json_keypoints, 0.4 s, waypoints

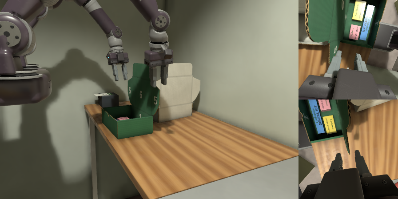R 520 -176 226, 14 23 -96, 99 0 14, 35. L 479 135 214, 6 -24 -97, -100 -2 -6, 36. Base. Camera 124 -873 323, 45 87 -20, 89 -45 1
{"right": {"points": [503.5, -203.0, 341.8, 493.0, -175.7, 222.2, 547.3, -175.9, 230.0]}, "left": {"points": [471.5, 163.1, 330.3, 451.3, 134.1, 212.3, 507.2, 135.1, 215.7]}, "base": [0.0, 0.0, 0.000]}

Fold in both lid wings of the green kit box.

{"right": {"points": [503.2, -202.9, 341.9, 492.7, -175.6, 222.4, 547.0, -175.9, 230.1]}, "left": {"points": [509.2, 192.3, 341.2, 496.1, 164.9, 221.7, 551.6, 164.7, 228.8]}, "base": [0.2, 0.0, 0.000]}
